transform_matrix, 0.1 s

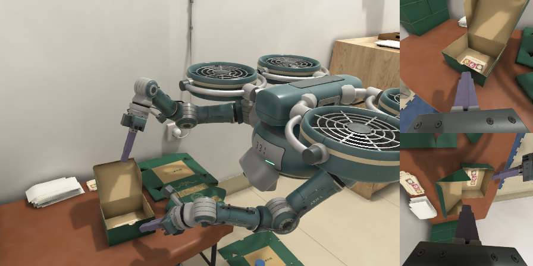R 488 -248 568, 43 18 -88, 9 97 24, 0. L 495 -95 411, 46 -68 -58, -83 -56 0, 0. Camera 756 581 1077, -49 -75 -44, -84 53 3
right matrix: -0.896 0.087 0.435 0.488 0.180 0.967 0.178 -0.248 -0.405 0.238 -0.883 0.568; gripper: 0.000
left matrix: 0.327 -0.826 0.459 0.495 -0.476 -0.563 -0.675 -0.095 0.816 0.002 -0.577 0.411; gripper: 0.000

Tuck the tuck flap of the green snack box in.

right matrix: -0.915 0.091 0.393 0.480 0.210 0.940 0.270 -0.289 -0.344 0.329 -0.879 0.566
left matrix: 0.327 -0.826 0.459 0.495 -0.478 -0.564 -0.673 -0.095 0.815 0.001 -0.579 0.411
